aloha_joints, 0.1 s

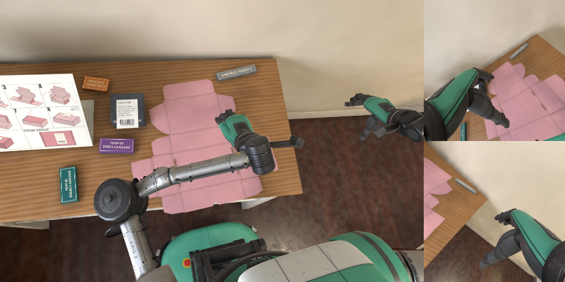R joints 43 110 -37 118 95 -51 19, 424 -431 313, 0 0 -100, 100 0 0, 96, tips 15 -12 123, 21 106 124, 4 106 125, -13 107 122, -28 104 102. L joints 84 18 -65 114 49 -111 78, 430 -31 339, 0 0 -100, -100 0 0, 96, tips 15 12 123, 21 -106 124, 4 -106 125, -13 -107 122, -28 -104 102. Torso joints 299. Base. Camera 203 191 1105, 28 -19 -94, -23 -97 13
[1.459, 0.311, -1.129, 1.983, 0.862, -1.937, 1.353, 1.00, 0.015, 0.012, 0.123, 0.021, -0.106, 0.124, 0.004, -0.106, 0.125, -0.013, -0.107, 0.122, -0.028, -0.104, 0.102, 0.754, 1.928, -0.642, 2.055, 1.652, -0.887, 0.329, 1.00, 0.015, -0.012, 0.123, 0.021, 0.106, 0.124, 0.004, 0.106, 0.125, -0.013, 0.107, 0.122, -0.028, 0.104, 0.102, 0.299, 0.000, 0.000, 0.000]

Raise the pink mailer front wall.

[1.460, 0.311, -1.129, 1.983, 0.863, -1.938, 1.353, 1.00, 0.015, 0.012, 0.123, 0.021, -0.106, 0.124, 0.004, -0.106, 0.125, -0.013, -0.107, 0.122, -0.028, -0.104, 0.102, 0.755, 1.928, -0.642, 2.055, 1.653, -0.888, 0.329, 1.00, 0.015, -0.012, 0.123, 0.019, 0.106, 0.124, 0.004, 0.093, 0.125, -0.013, 0.102, 0.123, -0.028, 0.104, 0.102, 0.299, 0.000, 0.000, 0.000]
